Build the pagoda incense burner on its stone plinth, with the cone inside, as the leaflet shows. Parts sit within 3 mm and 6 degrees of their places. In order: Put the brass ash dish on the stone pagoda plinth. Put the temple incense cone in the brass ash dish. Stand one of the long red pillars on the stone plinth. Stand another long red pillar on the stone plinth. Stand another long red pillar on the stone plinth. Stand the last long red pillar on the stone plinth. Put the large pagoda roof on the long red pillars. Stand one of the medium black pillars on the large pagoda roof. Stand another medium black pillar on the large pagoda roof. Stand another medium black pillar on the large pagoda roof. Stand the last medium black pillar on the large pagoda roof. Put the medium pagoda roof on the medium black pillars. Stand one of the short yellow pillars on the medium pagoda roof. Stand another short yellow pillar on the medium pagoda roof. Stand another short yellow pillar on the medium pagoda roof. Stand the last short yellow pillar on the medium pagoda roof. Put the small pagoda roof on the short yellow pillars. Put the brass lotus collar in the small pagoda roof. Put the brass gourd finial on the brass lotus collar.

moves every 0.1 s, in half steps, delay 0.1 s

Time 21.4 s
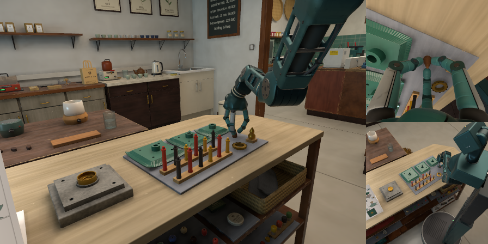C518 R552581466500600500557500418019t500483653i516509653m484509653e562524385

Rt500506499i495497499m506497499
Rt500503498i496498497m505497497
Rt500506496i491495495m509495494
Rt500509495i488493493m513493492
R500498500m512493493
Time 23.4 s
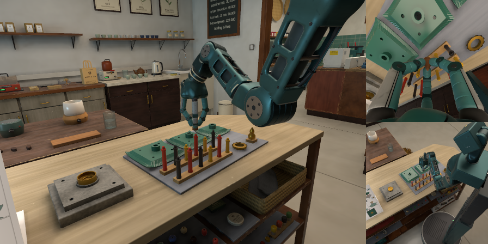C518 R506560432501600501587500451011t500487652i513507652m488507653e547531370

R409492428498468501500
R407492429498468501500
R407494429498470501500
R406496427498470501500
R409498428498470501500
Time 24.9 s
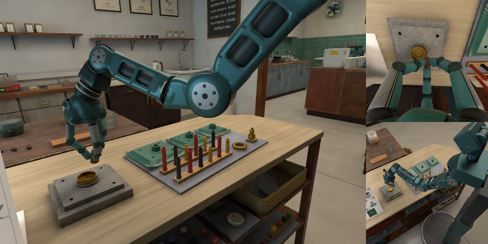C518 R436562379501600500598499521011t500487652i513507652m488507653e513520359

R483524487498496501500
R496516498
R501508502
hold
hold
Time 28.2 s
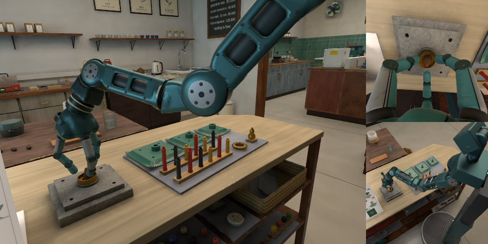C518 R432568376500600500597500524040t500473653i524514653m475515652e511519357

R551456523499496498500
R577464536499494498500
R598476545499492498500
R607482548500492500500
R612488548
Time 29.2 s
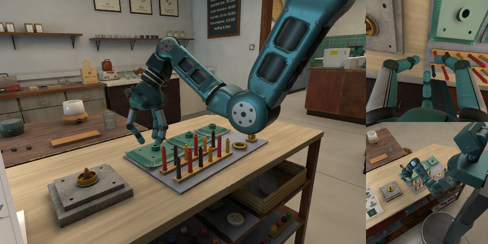C518 R477558395499600500595501530037t500474653i523513652m477513653e536531361

R526522513
R509516504
R500508500
hold
hold
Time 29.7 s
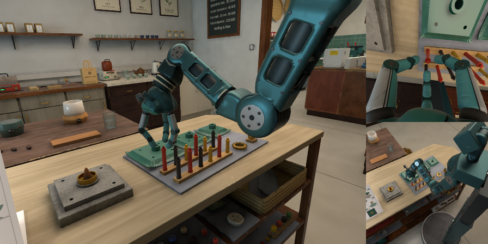C518 R482562397500600500595500530037t500474653i523513652m477513653e540532360

R500500500
R500502500t500504500i498499500m503499500
R501514502t500506500i496498500m504497500
R503526501500496500500t500506500i496498500
R503534501t500506500i496498500m505497500
R500534500t500506500i496498500m505497500
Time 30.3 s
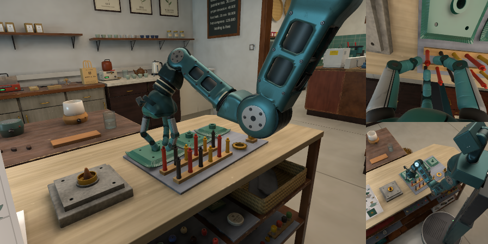C518 R482565397500600500595500532027t500480653i520511652m480511653e541533360

R500526500t500506500i496498500
R500516500t500506500i496498500m505497500
Rt500506500i496498500m505497500
Rt500506500i496498500m505497500
Rt500506500i496497500m505497500
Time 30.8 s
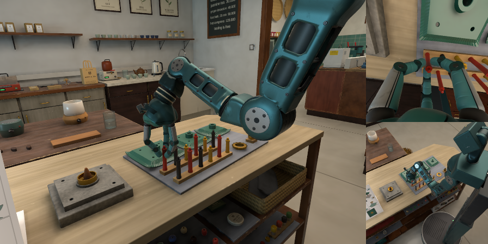C518 R482570398500600500595500532012t500489653i515509653m487507653e542533358

R500500500t500503498i497498498m504498498
Rt500506496i491495495m509495495
Rt500510493i486492491m514492490
R500498500i486492492m514492491
R500486500i486492492
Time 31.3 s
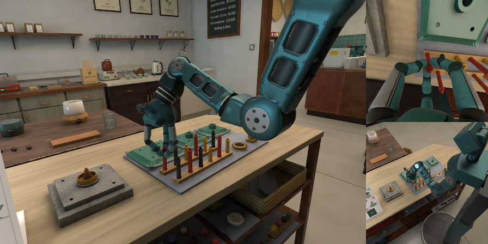C518 R482570398500600500595500532008t500491652i514508652m489506652e542533358

R497472499m513493492
R486458496
R469452490502498499500
R442452483
R419458476500498500500
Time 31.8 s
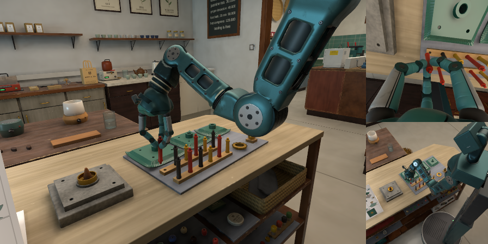C518 R478561396500600501594500533008t500491652i514508652m489506652e539532360

R404466471
R398474469
R397482470
R397486470500502500500
R396490468500504500500
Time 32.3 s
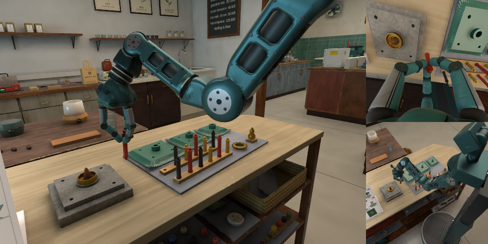C518 R453554390501600500594499533008t500491652i514508652m489506652e522524364

R396492468501506502500
R396496468499506503500
R398500469499506503500i486492492m514494492
R402506472501506502500m514494492
R413510474501506502500t500509496m514494492
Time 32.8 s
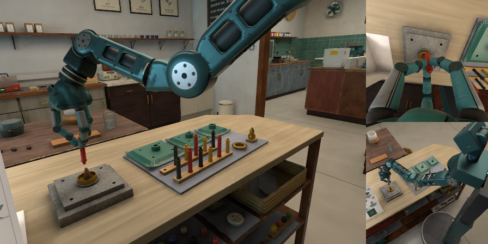C518 R426553382501600499596499529008t500491652i514508652m489506652e504511363

R436516482501506502500m514494492
R459520489m514494492
R482520497m514494492
R494514501m514494492
Rm514494492
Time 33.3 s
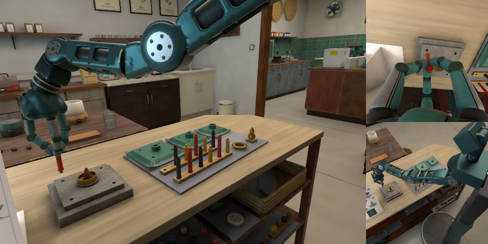C518 R414557378501600500597499526008t500491652i514508652m489506652e493497362

Rm514494492
Rm514494492
Rm514494492
R500502500m514494492
R499508498i485492492m514495492
R499516498i485492492m514495492
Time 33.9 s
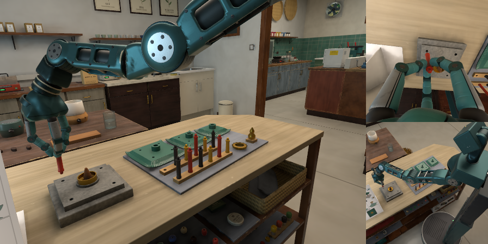C518 R414558379501600500597499526008t500491652i514508652m489506652e493498362

R499520498i485492492m514495492
R498520501i485492492m514495492
R498518501i485493492m514495492
R500518500m514495492
R500516500m514495492
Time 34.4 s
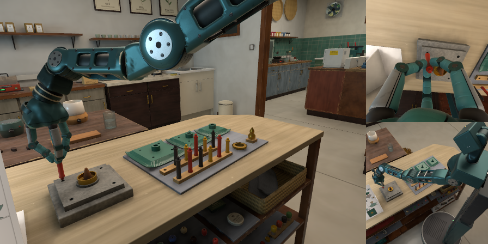C518 R413562379501600500597499526008t500491652i514508652m489506652e492496362

R500516500m514495492
Rm514495492
Rm514495492
Ri485493492m514495493
Ri485493492m514495493
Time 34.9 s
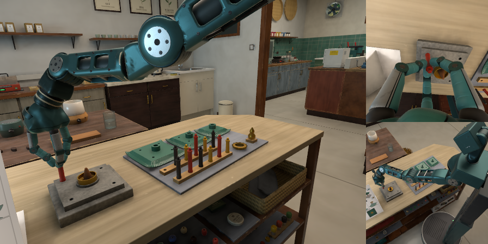C518 R413565379500600500597500526008t500491652i514508652m489506652e492495362

Rt500506497i489494494m511496495
Rt500502499i496498498m504499498
R500500500t500499500i501500500m499500500
Rt500499500i501501500
Rt500498500i501501500m499501500
Rt500498500i502501500m498501500
Rt500493500i505503500m495503500
Rt500486500i509505500m490506500
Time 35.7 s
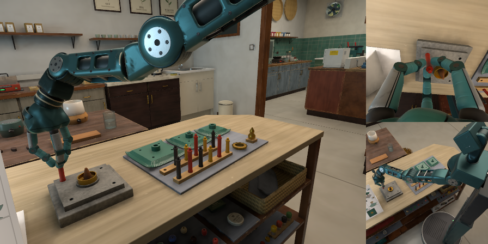C518 R413565379501600500597499526013t500489652i516509652m487508652e492495362

Rt500487500i508505500
Rt500491500i504503500
Ri501500500
R500496500i499499500
R500482500
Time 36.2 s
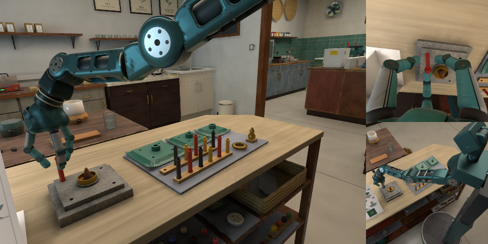C518 R413565379501600500597499526037t500474652i524514652m477513652e492495362

R500466500
R500452500
R508448502
R529456506
R554470510500498500500
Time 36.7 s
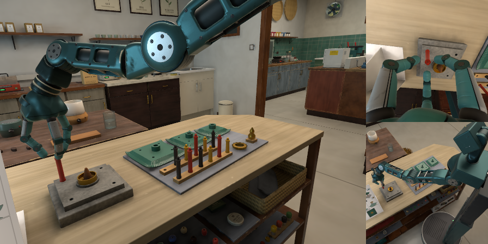C518 R414556379500600500597500526036t500474652i523513652m477513652e493498362

R581484515500496500500
R599490518500494500500
R610496521499494498500
R613500522499494498500
R613504522
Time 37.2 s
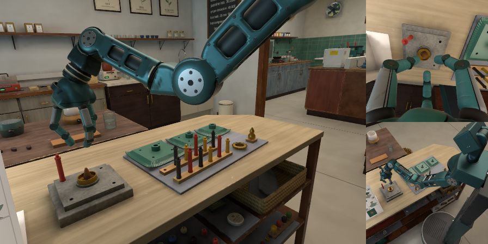C518 R434551382499600500596501529036t500474652i523513652m477513652e509515362

R612506520
R612508520
R613510522
R613510522
R613512522499502498500
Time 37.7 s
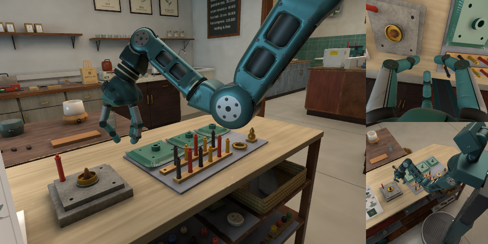C518 R463553387499600500595501530036t500474652i523513652m477513652e528528360

R610514521499504498500
R610518521501506497500
R604520520501508497500
R593522517499510498500
R570524512499508498500
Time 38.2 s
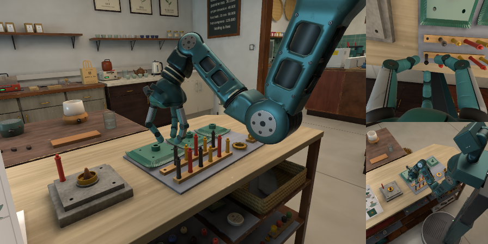C518 R491556391499600501596501526036t500474652i523513652m477513652e546535355

R545524509
R519520505
R505516501
hold
R500502500500502500500
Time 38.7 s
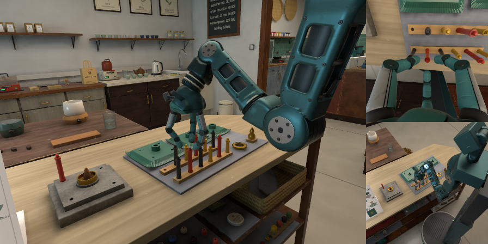C518 R502561393500600500597500523036t500474652i523513652m477513652e553536351

hold
hold
R498514501500502500500t500503500i497498500m503498500
R499526503500504500500t500505500i496498500m504498500
R501534502t500505500i496498500m504498500
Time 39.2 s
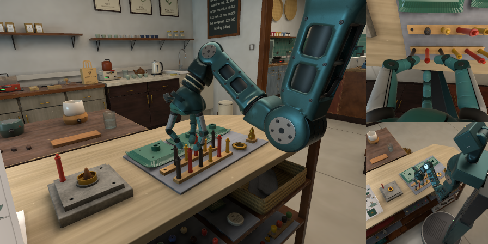C518 R502563393500600500598500522035t500474652i522513652m477513652e553537350

R500532500500502500500t500505500i496498500m504497500
R500526500t500505500i496498500m504497500
R500516500t500505500i496498500m504497500
R500508500t500505500i496498500m505497500
Rt500505500i496497500m505497500
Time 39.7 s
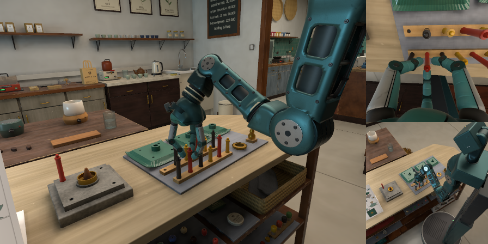C518 R502570393500600500598500520021t500483653i517510652m484509653e555537348

Rt500505500i496497500m505497500
Rt500505500i495497500m505497500
Rt500502499i497499499m503498499
Rt500505497i492496495m508495495
R500498500t500509494i488493492m513493491
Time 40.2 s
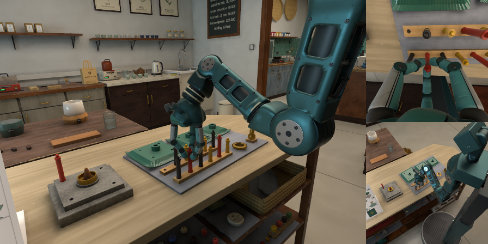C518 R502570393500600500598500520011t500487653i513508654m488507654e555537348

R500486500t500511494i486492491m514492491
R497470499t500510495i487492492
R479454496500498500500
R457446490500496500500
R428450480500492500500
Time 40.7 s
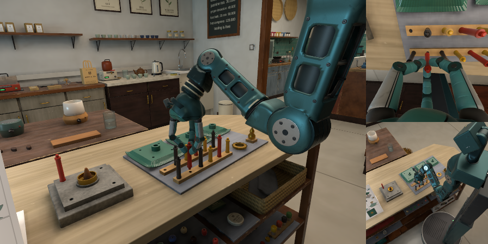C518 R500565393500600500598500520009t500488652i512507652m489506652e553537350

R405460472500490500500
R393470463500490500500
R391476460500490500500
R392482454500492500500
R394488451500492500500
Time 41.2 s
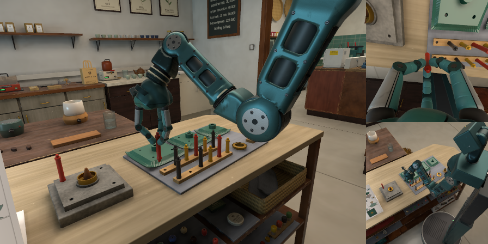C518 R477555386501600500596499528009t500488652i512507652m489506652e538532357

R394492446499494503500
R397494442499494503500
R399498439499494503500
R401500435
R406506435501496502500
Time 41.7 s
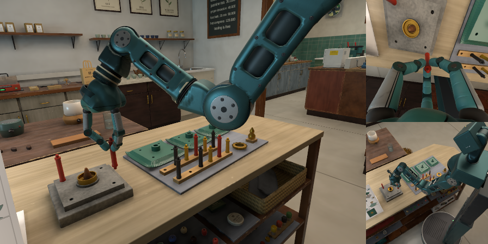C518 R450553373501600500594499534009t500488652i512507652m489506652e520525356

R416510436
R436516450499498503500
R457518467499498503500
R479518484
R494514494
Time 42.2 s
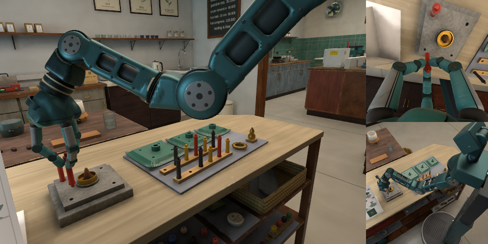C518 R430556359501600500593499536009t500488652i512507652m489506652e508518351

R501508502
hold
R501502502
hold
hold
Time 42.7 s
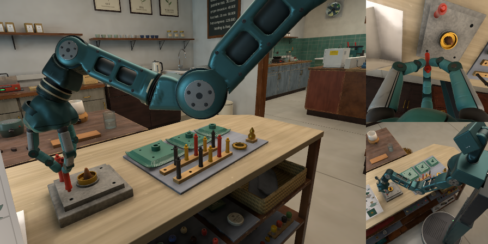C518 R430558358500600500593500537009t500488652i512507652m489506652e508518350

hold
R502506499
R502514499
R502520499
R500520500
R500520500
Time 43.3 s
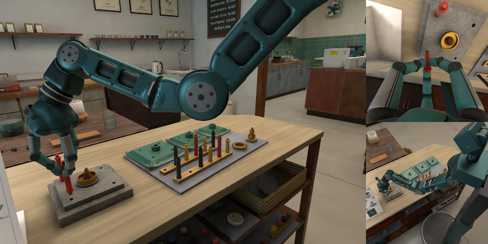C518 R430560358500600500593500536009t500488652i512507652m489506652e509519350

R500518500
R500516500
R500516500
hold
hold
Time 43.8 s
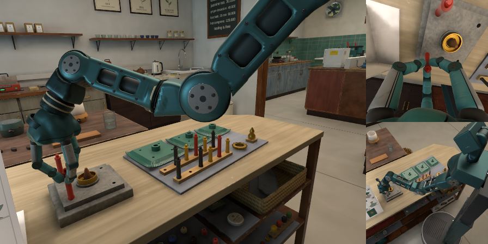C518 R430565358500600500593500536009t500488652i512507652m489506652e510519350

hold
Rt500507497i490494495m510495495
R500500500t500502499i497498498m503498498
Rt500499500i501500500m499500500
Rt500499500i501501500
Rt500498500i501501500m499501500
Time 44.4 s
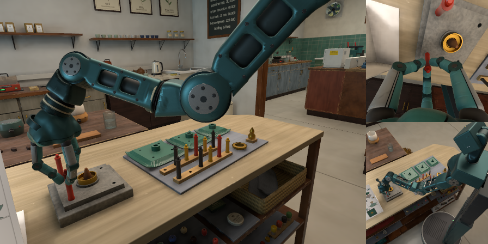C518 R430565358500600500593500536012t500487652i513508652m488507652e510519350

Rt500498500i502501500m498501500
Rt500494500i505503500m495503500
Rt500489500i509505500m490506500
Rt500490500i507504500
Rm494503500
R500498500t500497500
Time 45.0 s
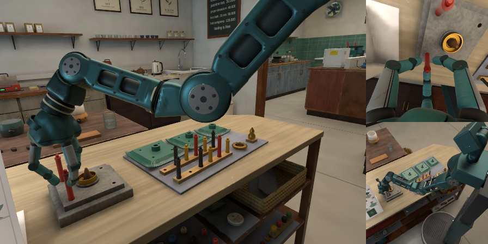C518 R430565358500600500593500537031t500477652i521512652m479512652e510519350

R500486500
R500470500
R500454500
R504448502
R515454514500506500500
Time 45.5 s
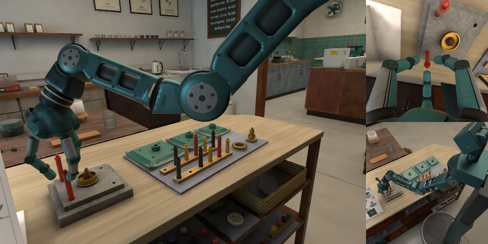C518 R430560358500600500593500537036t500474652i522513652m477513652e509519350

R533466529500510500500
R555480546499516498500
R572488560499522498500
R583494570499526498500
R586498572502528499500
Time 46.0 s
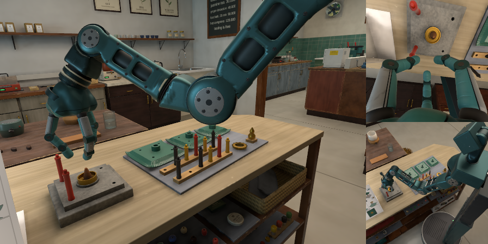C518 R440552366500600500597500526036t500474652i522513652m477513652e515522353

R586500572502530499500
R585502570501532497500
R585504573499532498500
R585506573500534500500
R586508572502534499500
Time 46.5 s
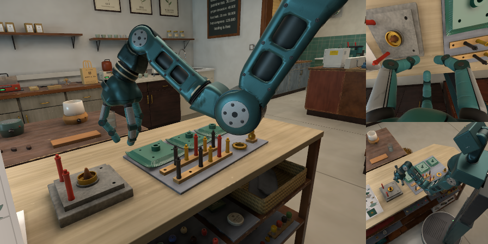C518 R463552384500600500600500500036t500474652i522513652m477513652e529529357

R586508572501536497500
R584508571501536497500
R584510571501538497500
R584514571502538499500
R586516572500538500500
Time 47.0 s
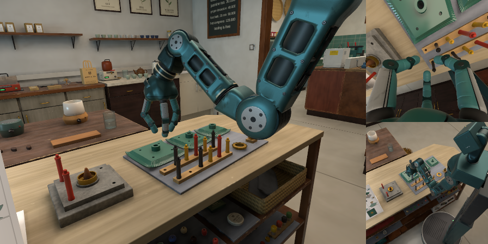C518 R485554403500600500595500468036t500474652i522513652m477513652e541533359

R582516568500536500500
R576518562501534497500
R557522550502528499500
R539524535502520499500
R519520517
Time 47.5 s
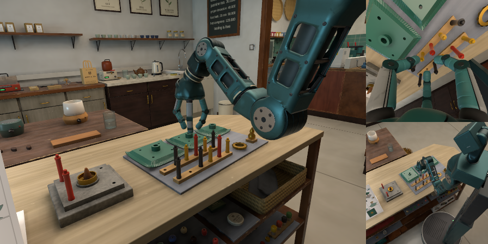C518 R505558419500600499580500441036t500474652i522513652m477513652e549534360

R508514505
R501508502
R500504500
hold
hold
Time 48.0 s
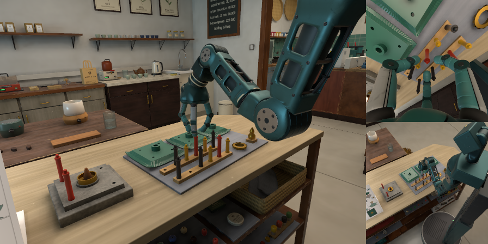C518 R508562421500600500578500437036t500474652i522513652m477513652e550535359

R500512500t500501500i499499500m501499500
R500526500t500504500i496498500m504498500
R502534499
R500532500t500504500i496498500m504498500
R499526498t500504500i496498500m504498500
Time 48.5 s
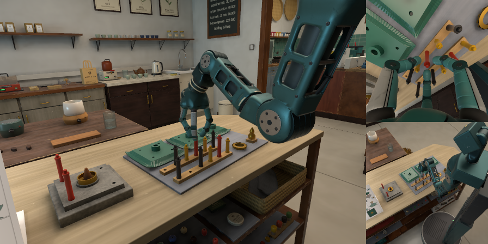C518 R508567421500600500578500438029t500477652i519511652m480511652e551535357

R499516498t500504500i496498500m504498500
R500508500t500504500i496498500m504498500
Rt500504500i496498500m504497500
Rt500504500i496498500m504497500
Rt500504500i496498500m504497500
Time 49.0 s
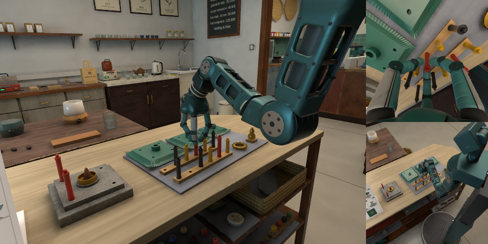C518 R508570421500600500578500438016t500483652i514508652m486508653e552535356

Rt500504500i496497500m505497500
Rt500505500i495497500m502499500
R500498500t500503498i495497497m505497497
R500486500t500507496i490494493m510494493
R497472499t500510494i486492490m515491490
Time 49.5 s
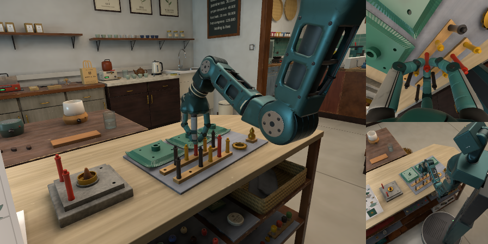C518 R508570421500600500578500438010t500486653i511507653m488507653e552535356

R482456497500494500500m514492492
R461448493500486500500i487493492
R429450486500476500500
R406458481500470500500
R393468475499466498500
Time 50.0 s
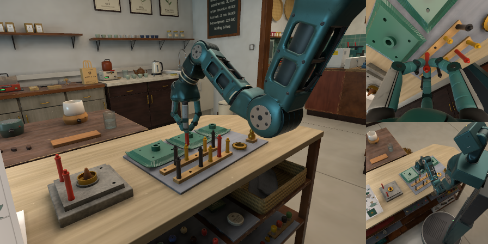C518 R498558419500600501585500447009t500487652i511506652m489506652e547533361

R389478470497464499500
R390484467498464501500
R390486463499466503500
R392490459501468502500
R393494456501468502500
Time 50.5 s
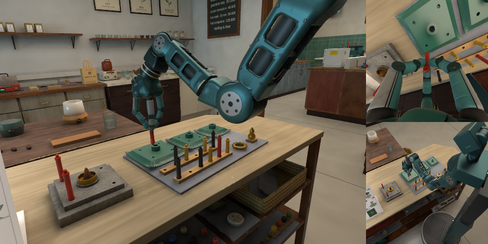C518 R469553411501600500597499476009t500487652i511506652m489506652e531527368

R394498453501468502500
R396500450499470503500
R404504447498472501500
R412508449499474503500
R433516461501480502500
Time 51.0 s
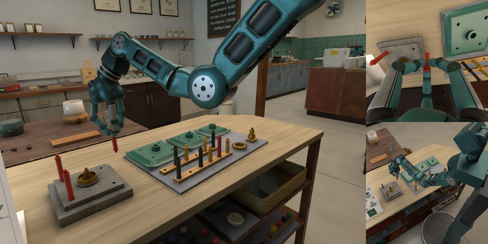C518 R443553399501600500600499502009t500487652i511506652m489506652e515518368

R456520472501488502500
R479518487
R494514497499498503500
hold
hold
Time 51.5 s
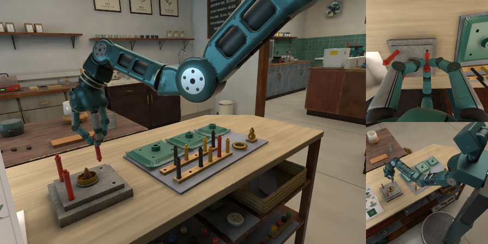C518 R434558395500600500599500511009t500487652i511506652m489506652e509514366

hold
hold
R501508497
R501516497
R501520497
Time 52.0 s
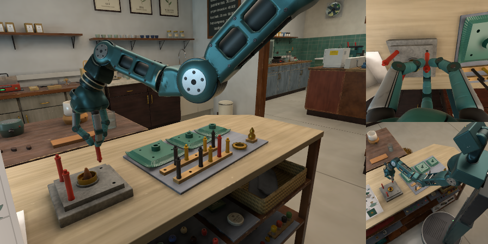C518 R435559394500600500599500510009t500487652i511506652m489506652e509514366

R500518500
R500518500
R500518500
R500518500
R500514500
